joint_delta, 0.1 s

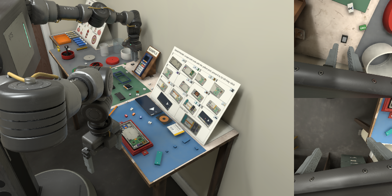R joints 110 51 -121 131 -70 0 -146, 400 -329 179, 0 0 -100, 73 68 0, 110. L joints 77 34 -122 18 -64 32 113, 582 594 37, 0 0 -100, -49 87 0, 23. Torso joints 784. Base. Camera 457 -862 797, 11 80 -60, 99 -14 0

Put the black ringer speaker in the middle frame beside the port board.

R499499500501500498502500 L489526563549500434501497 T501 B500500500
